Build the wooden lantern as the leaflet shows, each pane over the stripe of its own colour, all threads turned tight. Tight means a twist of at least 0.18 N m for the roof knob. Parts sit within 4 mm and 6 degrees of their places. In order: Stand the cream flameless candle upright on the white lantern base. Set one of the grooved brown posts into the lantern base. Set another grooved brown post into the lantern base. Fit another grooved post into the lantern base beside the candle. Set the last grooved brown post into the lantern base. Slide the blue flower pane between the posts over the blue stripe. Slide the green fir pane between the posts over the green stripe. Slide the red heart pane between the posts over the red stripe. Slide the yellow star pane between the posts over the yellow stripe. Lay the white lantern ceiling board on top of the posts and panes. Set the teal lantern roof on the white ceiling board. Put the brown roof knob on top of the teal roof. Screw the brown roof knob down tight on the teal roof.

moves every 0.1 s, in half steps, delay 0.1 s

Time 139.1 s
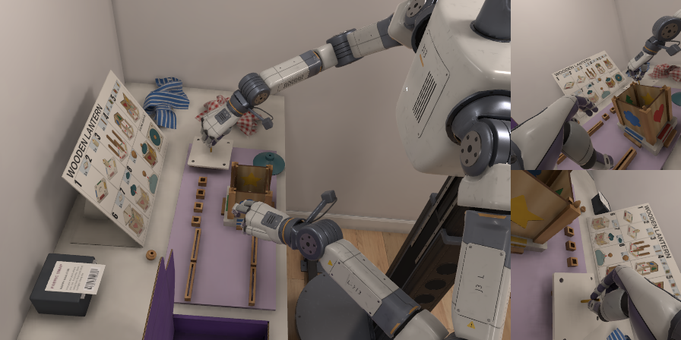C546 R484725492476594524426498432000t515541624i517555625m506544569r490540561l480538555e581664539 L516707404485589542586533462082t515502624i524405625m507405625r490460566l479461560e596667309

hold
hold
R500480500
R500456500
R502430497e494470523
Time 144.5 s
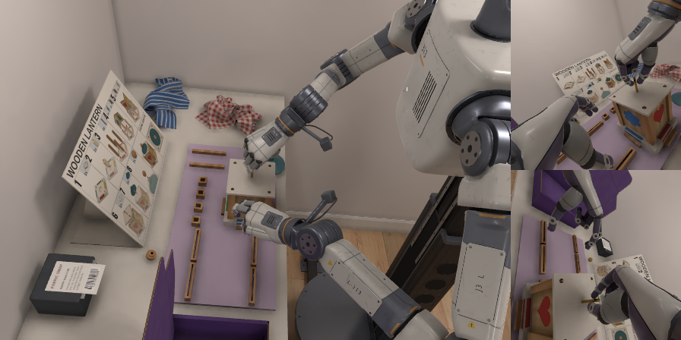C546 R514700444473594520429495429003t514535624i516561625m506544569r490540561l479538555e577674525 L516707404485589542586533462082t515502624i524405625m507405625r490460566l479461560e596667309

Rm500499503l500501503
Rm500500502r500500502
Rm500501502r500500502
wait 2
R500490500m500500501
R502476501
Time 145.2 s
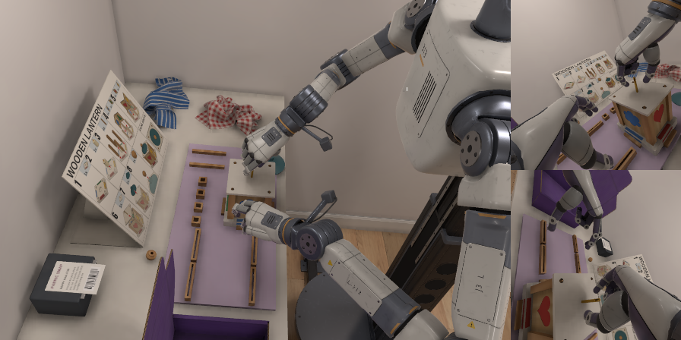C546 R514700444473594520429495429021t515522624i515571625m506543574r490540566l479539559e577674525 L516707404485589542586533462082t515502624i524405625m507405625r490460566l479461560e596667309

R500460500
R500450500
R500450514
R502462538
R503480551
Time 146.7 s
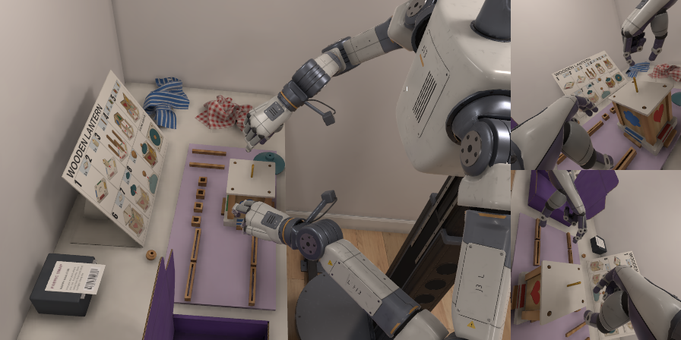C546 R515689454473594520429495429021t515522624i515572625m506543574r490540566l479539559e578668534 L516707404485589542586533462082t515502624i524405625m507405625r490460566l479461560e596667309

Rt500472500i506527500m499540547
Rt500474498i506523498m500553540
Rt500484497i505514497m502548518
Rm502527502
hold
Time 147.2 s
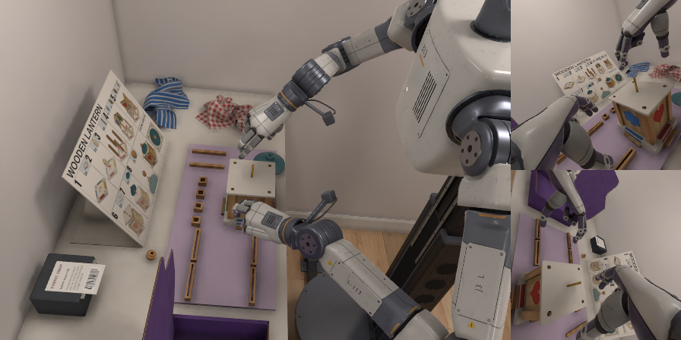C546 R515689454473594520429495429094t515490624i522604625m505595627r490540566l479539559e578668533 L516707404485589542586533462082t515502624i524405625m507405625r490460566l479461560e596667309

Rm500504499
hold
Rm500501500
hold
R504504508t500517501i500488501m500488500
R509508521
R519514543500498500500t500514501i500488500m500488500
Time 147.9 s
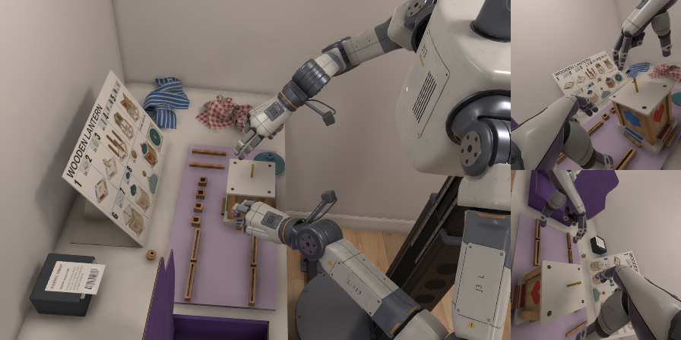C546 R515689454473594520429495429095t515493624i523602625m506603625r490540566l479539559e578668534 L516707404485589542586533462082t515502624i524405625m507405625r490460566l479461560e596667309

R526520563t500513500i500489500m500488500
R532528579502496501500t500507500i500488500m500488500
R536532587t500506500i500489500m500488500
R538540588500496500500t500504500i500496500m500495500
R537550586500496500500t500500499m500499500
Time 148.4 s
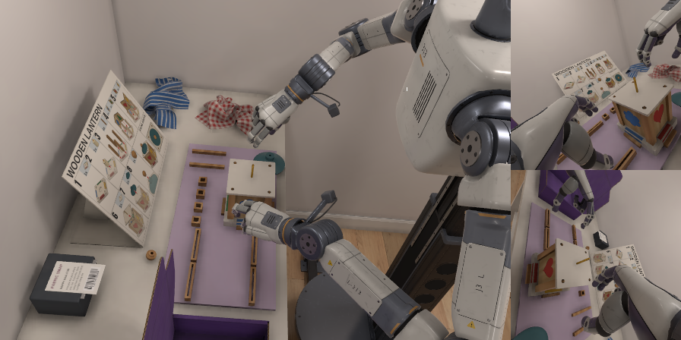C546 R521695470472594520431495428054t515512624i523581625m506582625r490540566l479539559e593658549 L516707404485589542586533462082t515502624i524405625m507405625r490460566l479461560e596667309

R533564578t500505500i500498500m500498500r500500499l500500499
R527574566500498500500t500501500m500498500r499500500l500500501
R520586551500498500500t500505500i500497500m500497500l501500500
R513590536t500499500i501500500m500499500r500500501l500500501
R509586521
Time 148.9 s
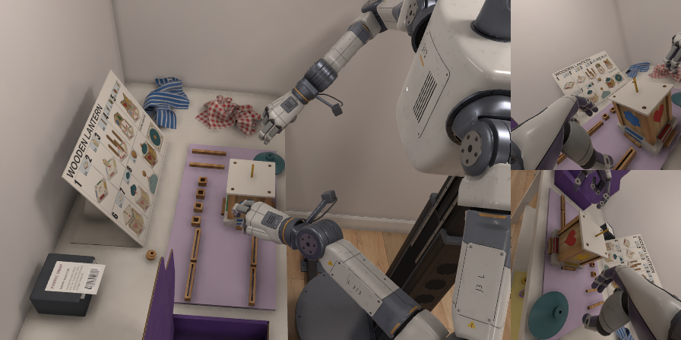C546 R529711489472594519433495426047t515516624i523578626m506578625r490540566l479539560e607643560 L516707404485589542586533462082t515502624i524405625m507405625r490460566l479461560e596667309

R506574512i500501500m500501500
R504558505
R502544501e501520488
R500528500
R498512499
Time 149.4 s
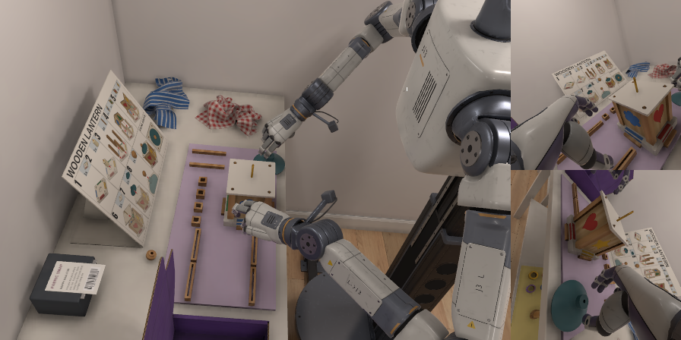C546 R531729492472594519433495426048t515515624i524578626m506578625r490540566l478539560e610650556 L516707404485589542586533462082t515502624i524405625m507405625r490460566l479461560e596667309

hold
hold
hold
R500508500t500505500i500495500m500495500
R500518500
R500520500t500505500i500495500m500495500
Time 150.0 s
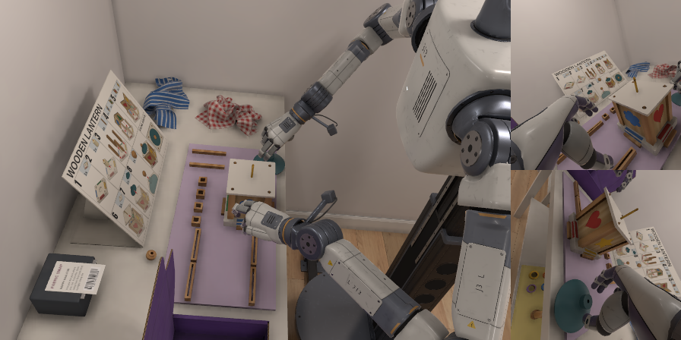C546 R530731492471594519433495426043t515518624i523576626m506576625r490540566l478539560e610651556 L516707404485589542586533462082t515502624i524405625m507405625r490460566l479461560e596666309

R500516500t500504500i500494500m500495500
R500510500t500504500i500495500m500495500
R500508500t500504500i500494500m500495500
Rt500504500i500494500m500495500
Rt500504500i500494500m500495500
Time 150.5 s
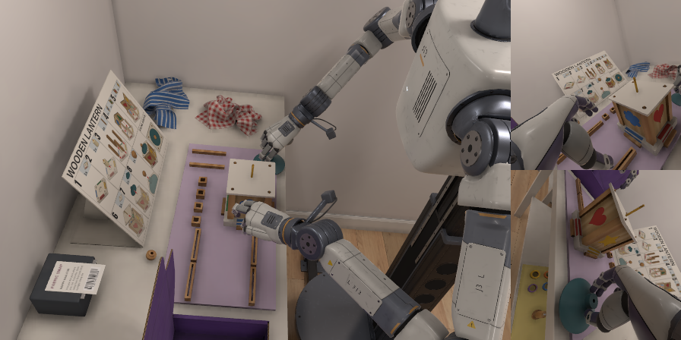C546 R530735492472594519433495426029t515524624i523567626m506568625r490540566l478539560e610653554 L516707404485589542586533462082t515502624i524405625m507405625r490460566l479461560e596666309

Rt500504500i500494500m500495500
Rt499500500i500500499m500495500
Rt500503499i500497499m500498499
Rt501511497i499494498m500497498r500500498l501500498
Rt501515496i499493498m500496497r500500497l501500497
Rt501513497m500495498r500500497
Ri499493498r500500497l501500497
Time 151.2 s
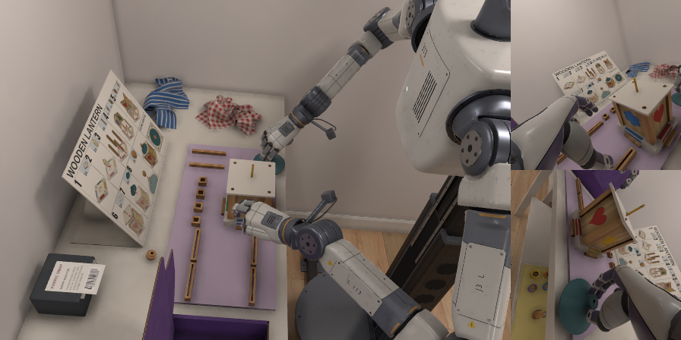C546 R530735492472594519433495426022t515527624i524563625m506564625r490540565l479539558e610653554 L516707404485589542586533462082t515502624i524405625m507405625r490460566l479461560e596666309

Rl501499498
Rl501499498
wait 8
R500482500
R500460500
R498430499
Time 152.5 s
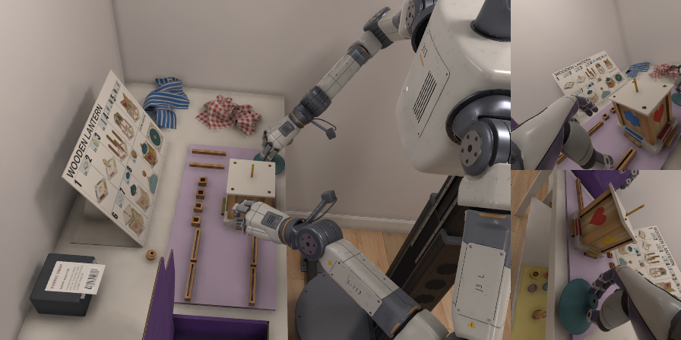C546 R530734492472594519433495426022t515527624i524563625m506563625r490540562l480538555e610653555 L516707404485589542586533462082t515502624i524405625m507405625r490460566l479461560e596666309

R498408496
R496388492
R496380485
R493378475
R488378465
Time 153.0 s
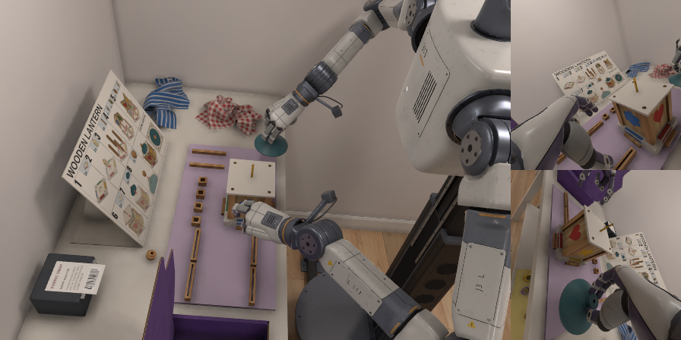C546 R530710490471594519433495426022t515527624i524563625m506563625r490540562l480538555e608640561 L516707404485589542586533462082t515502624i524405625m507405625r490460566l479461560e596666309

R482386450
R476400434
R470424412
R464448396
R458472384
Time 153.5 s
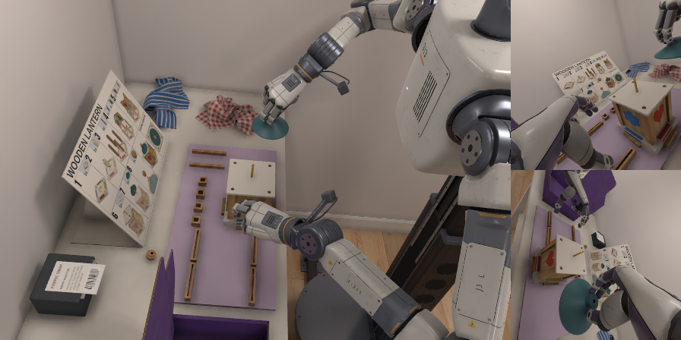C546 R525683476471594519433495426021t515527624i524563625m506563625r490540562l480538555e594646557 L516707404484589542586533462082t515502624i524405625m507405625r490460566l479461560e596666309

R457488381500500500500e388580388
R460504388
R466516402
R479530436
R493534473
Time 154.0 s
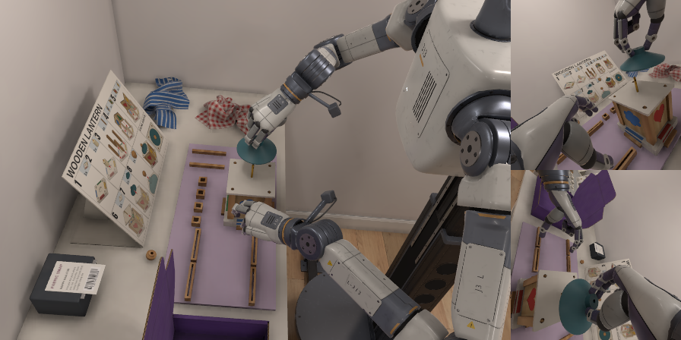C546 R515681448472594519433495426022t515527624i524563625m506563625r490540562l480538555e569666529 L516707404485589542586533462082t515502624i524405625m507405625r490460566l479461560e596667309

R499524494
hold
hold
R500500500
hold
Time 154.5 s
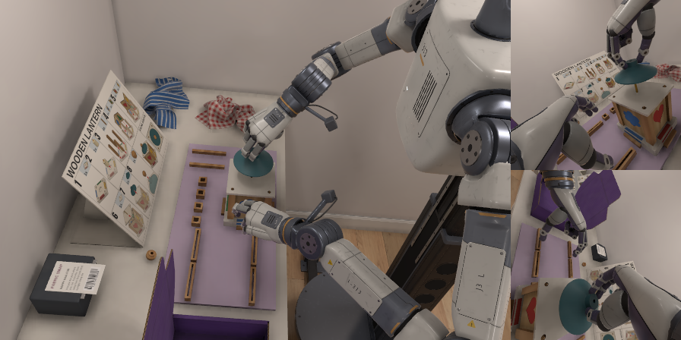C546 R514686444472594519433495426021t515527624i524563625m506563625r490540562l480538555e569669526 L516707405485589542586533462082t515502624i524405625m507405625r490460566l479461560e596666309

hold
R499500502498500499500
R499506502497500498500
R499510502495500497500
R500512500495500497500
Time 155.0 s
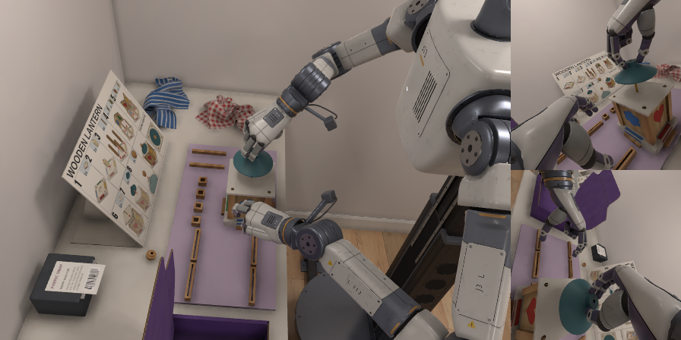C546 R514686444472594518433494426021t515527624i524563625m506563625r490540562l480538555e570668527 L516707404485589542586533462082t515502624i524405625m507405625r490460566l479461560e596666309

R498510499
R500512500
R500512500
R500512500
R500510500
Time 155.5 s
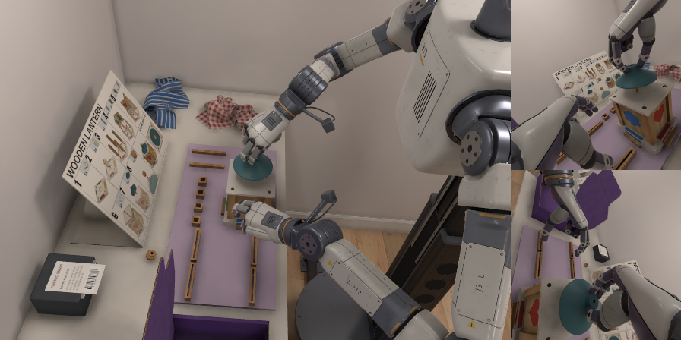C546 R514689444474595516433494426021t515527624i524563625m506563625r490540562l480538555e572669527 L516707404485589542586533462082t515502624i524405625m507405625r490460566l479461560e596666309

R502510501
R500510500
R500510500
R500510500
R500512500
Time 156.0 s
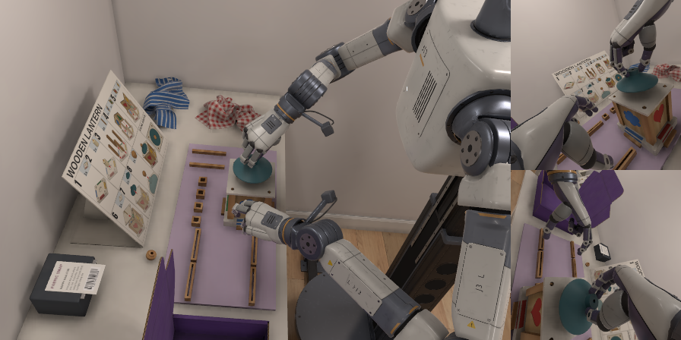C546 R514692444474595516433494426021t515527624i524563625m506563625r490540562l480538555e573670527 L516707404485589542586533462082t515502624i524405625m507405625r490460566l479461560e596666309

R500512500
R500512500
R500510500
R500510500
R500510500
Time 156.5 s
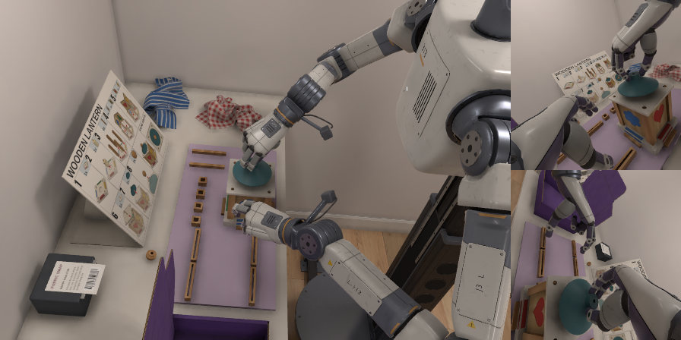C546 R514695444474595516433494426021t515527624i524563625m506563625r490540562l480538555e574670528 L516707404485589542586533462082t515502624i524405625m507405625r490460566l479461560e596666309

R500512500
R500512500
R500512500
R500510500
R500510500
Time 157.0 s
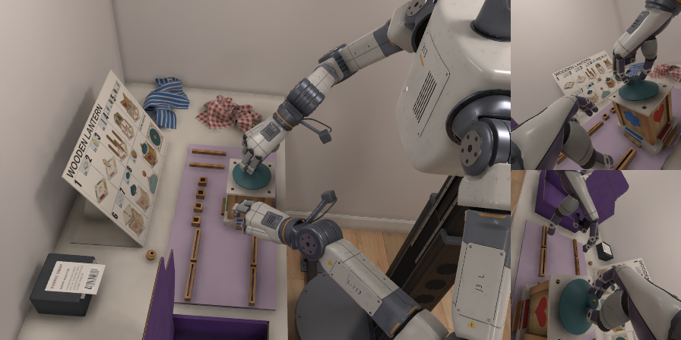C546 R514698444474595516433494426021t515527624i524563625m506563625r490540562l480538555e576671528 L516707404485589542586533462082t515502624i524405625m507405625r490460566l479461560e596666309

R502510501
R502508501
hold
hold
hold
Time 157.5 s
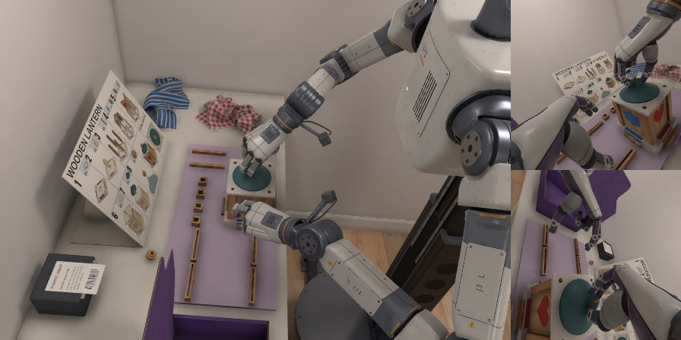C546 R514700444474595516433494426021t515527624i524563625m506563625r490540562l480538555e576671528 L516707404485589542586533462082t515502624i524405625m507405625r490460566l479461560e596666309

Lt500501500i499498500m499504500
Lt500504500i496495500m498522494
Lt500508500i493492500m499545474
Lt500509499i493493499m500542458
Li496495499m498525463
Lm501508477
Li498499500m501502494
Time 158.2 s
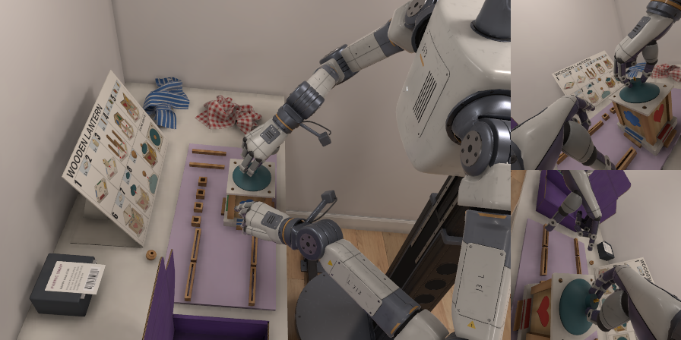C546 R514700444474595516433494426021t515527624i524563625m506563625r490540562l480538555e576671528 L516707404485589542586533462072t515512623i517395624m505455585r490460566l479461560e596666309

Lm501500495
Rt501510498i499494499m500496499l500500499 Lt500496501i499504501
Rt500504499i500498499m500498499l500500499 L487504501494502501500t501489502i500516502m500500497
R500500500t500499500i500501500m500501500l500500501 L473508500488506503500t500487501i500517501
Rt500497500i500503500m500503500l500500501 L452514502479510505500t500488500i500512500
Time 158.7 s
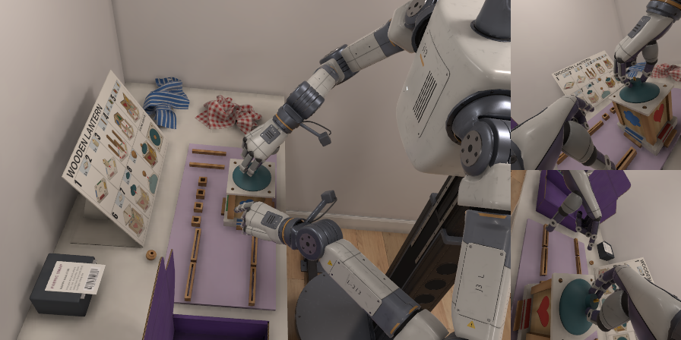C546 R514700444474595516433494426022t515527624i524563626m506564625r490540562l479538554e576671528 L516707404485590541586533461063t515507624i515401625m506456575r490460566l479461560e595667310

Rt500495500i500505500m500505500 L437518502474514506500t500490500i500511500
Rt500491500i500511500m500511500r500500502l500500501 L424522503469518510500t500489500i500512500
R498498499t500494500m500509500l500500502 L420524502466518513500t500488500i500510500
R500484500t500497500m500505500r500500502 L414528503464520516500t500490500
R500466500i499501500r500500502 L413528502464520516500t500495499i500507499m500500499
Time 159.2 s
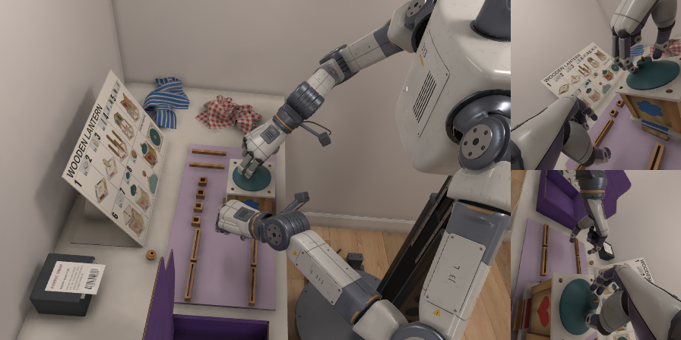C546 R514700444474595516433494426041t515518624i524574625m506574625r490540563l479538556e576672528 L499712404482596521578527443033t515488625i515423625m506456574r490460566l479461560e577665314

R500448500l501500501 L411530500463520518500t500500499i500501500m501500500
R497442500499498502500r500500502 L413530502464520519500t500497500i500504500m501500500
R490446500499478512500l500501501 L413532502467520523500t500499500i500497500m500500501
R483458500500454524500 L413532502467520526500i500498500
R476474503494436535500l500501501 L416536501469520527500
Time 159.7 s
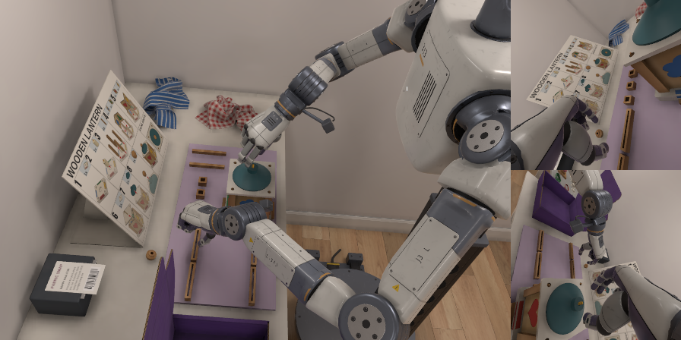C546 R513688444470594514437492423042t515518624i523575625m506575625r490540566l479538558e572668529 L477720403468595495562517424025t515482624i515427625m507457574r490460566l479461560e559663325

R472488505489430539500 L420538502471520526500
R474498506487438532500l500500501 L438536500478514521500
R476500503485450524500 L457528501485510514500
R480502500486456520500 L468526500489508512500
R482504502487460518500e466414534 L472520497492506511500
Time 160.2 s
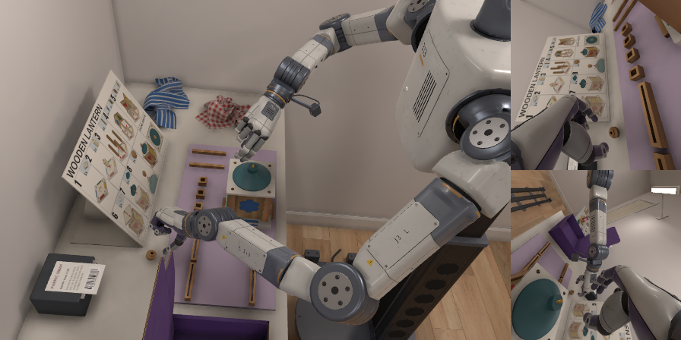C546 R506684443445582484489474404042t515518624i523575625m506575625r490540566l479539559e574653545 L458728403450584481548509413026t515482624i515425625m506457575r490460566l479461560e549663337

R482502504487470515500e464422523 L481518499494504508500
R483504507490478510500e477456511 L490514500
R487504505491482509500e496498499 L494512501499502502500
R489502502493480507500 L494512501498502503500
R490500500490480507500 L493510500498502503500
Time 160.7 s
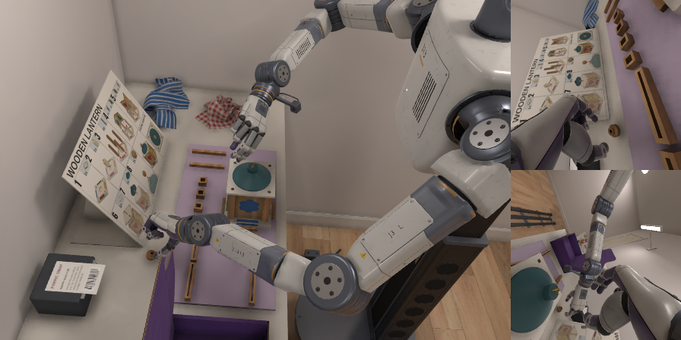C546 R501685443443573462517465408042t515518624i523575625m506575625r490540566l479539559e568640549 L453733402445580479544507411026t515482624i515425625m506457575r490460566l479461560e548664341

R490502500490478507500 L493512500498502503500
R489502502491478509500 L493510500
R479506502485464511500 L496516499499502502500
R466508503474444516500 L498522499
R459508503466434517500e440552408 L500520500
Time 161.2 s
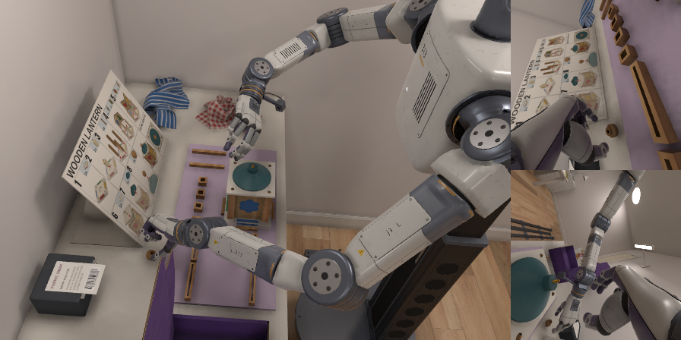C546 R498685443448565444539460417042t515518624i523575625m506575625r490540566l479539559e571653543 L452735402442579479542507410026t515482624i515425625m506457575r490460566l479461560e547664344

R457506501465436514500
R464504499471446509500e416514394
R475504497479460505500e431506407
R488502496489474502500
R496502499
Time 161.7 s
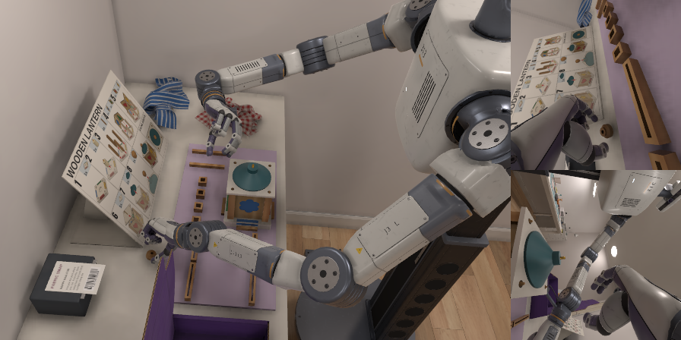C546 R491685442479539411575448459042t515518624i523575625m506575625r490540566l479539559e554661519 L451738402442579479542506410026t515482624i515425625m506457575r490460566l479461560e547665345

R500502500500496500500
hold
hold
R498500499
hold
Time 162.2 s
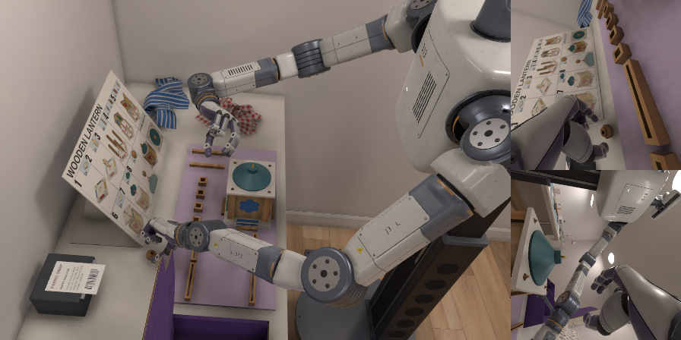C546 R491685442483537409577447464042t515518624i523575625m506575625r490540566l479539559e551661515 L452738402442579479542506410026t515482624i515425625m506457575r490460566l479461560e547665345

L500502500t500496500i500504500
L500510500
L500520500t500496500i500505500
L500522500t500496500i500505500
L498520499
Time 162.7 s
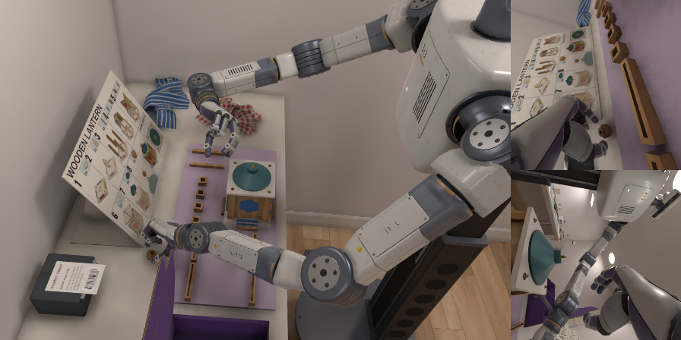C546 R490685442483538409577447464042t515518624i523575625m506575625r490540566l479539559e551660515 L452740402442579479542507410021t515479624i515429625m506457575r490460566l479461560e547666346

L498514499t500497500i500505500
L500508500t500497500i500505500
Lt500497500i500505500
Lt500496500i500503500
Lt500498500i500503499
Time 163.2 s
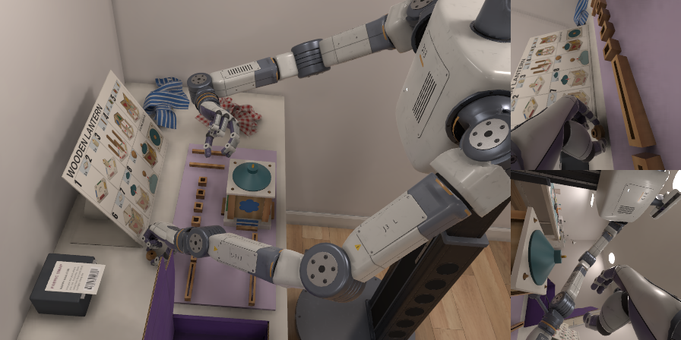C546 R490685442483538409577447464042t515518624i523575625m506575625r490540566l479539559e551660515 L451743402442579479542507410014t515475624i515435626m506457575r490460566l479461560e547667348

Lt500492498i501510497m500500498r500500498l500499498
Lt501486496i502516495m500500497r500500497l501500497
Lt502484495i503516494m500500497r500500497l501500497
Lt502483495i503517494m500500497r500500497l501499497
Li503516495m500500497r500500497l501500498
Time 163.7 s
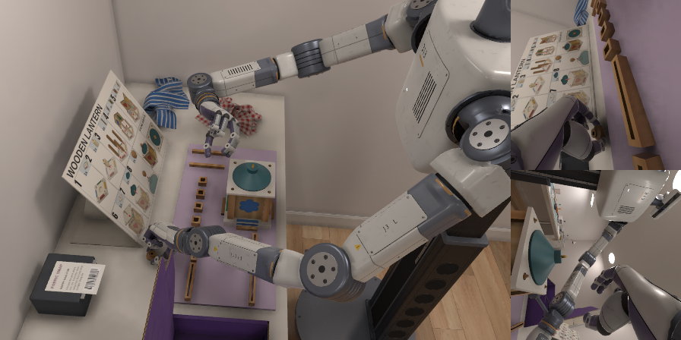C546 R490685442483538409577447464042t515518624i523575625m506575625r490540566l479539559e551660515 L451743402442579479542507410011t515473624i515437625m506456572r490460563l479461557e547667348

Li502516495m500500497r500500497l500500498
Ll501502499
hold
Ll501501500
hold
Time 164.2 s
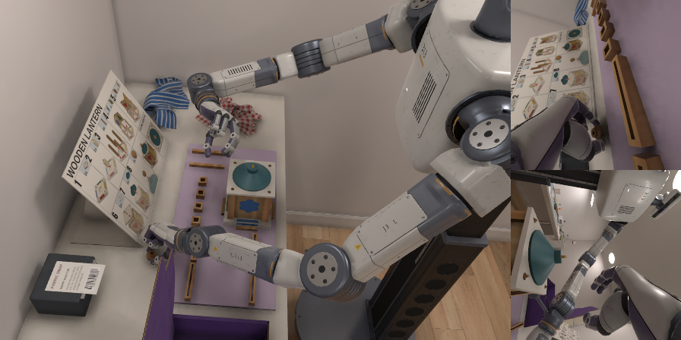C546 R490685442483538409577447464042t515518624i523575625m506575625r490540566l479539559e551660515 L451743402442579479542507410011t515473624i515437625m507456568r491460560l480462554e547667348

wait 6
L500482500
L500460500
L500434500
L501418498501498498500
L503398500504498498500
L502380501507500497500e482444443
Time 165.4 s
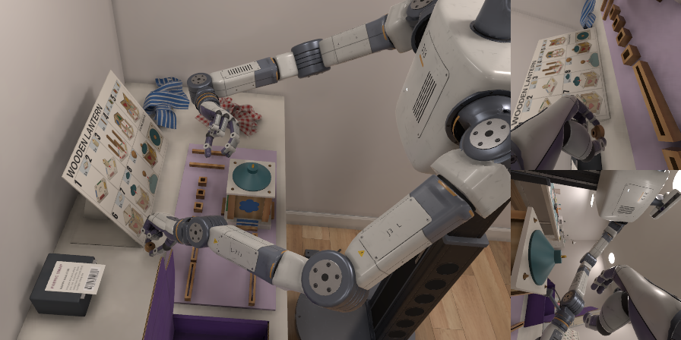C546 R490685442483538409577447464042t515518624i523575625m506575625r490540566l479539559e551660515 L452731402442579479542507410011t515473624i515437625m507456568r491460560l480462554e547663341

L505370503509500494500
L509366504514500490500
L515368506522500486500
L518368506529500484500
L526372509540500479500
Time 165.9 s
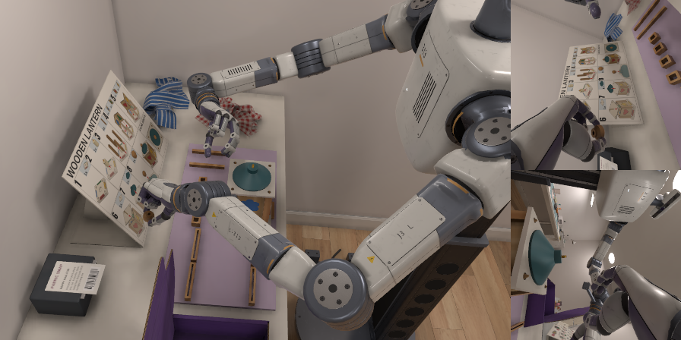C546 R490685442483538409577447464042t515518624i523575625m506575625r490540566l479539559e551660515 L454699403447584487544514411011t515473624i515437625m507456568r491460560l480462554e543649327

L532376513553500474500
L538390515565500470500
L544414517575502470500
L549440518581502472500
L549460518583500473500
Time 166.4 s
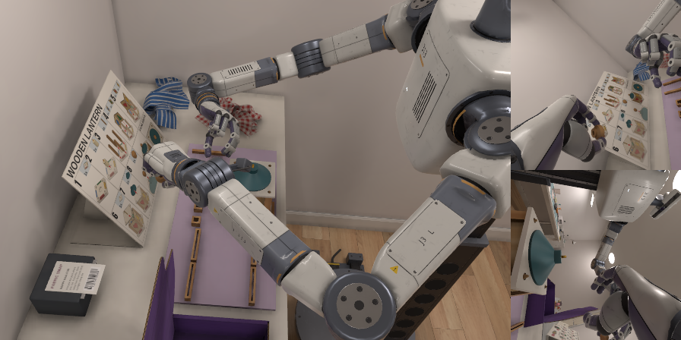C546 R490685442483538409577447464042t515518624i523575625m506575625r490540566l479539559e551660515 L463671409466589529549544425011t515473624i515437625m507456568r491460560l480462554e547640316

L548480519582498478500
L547496521582498482500
L548514522584498486500
L548530522584498489500e621674630
L548562519582496492500e624650667
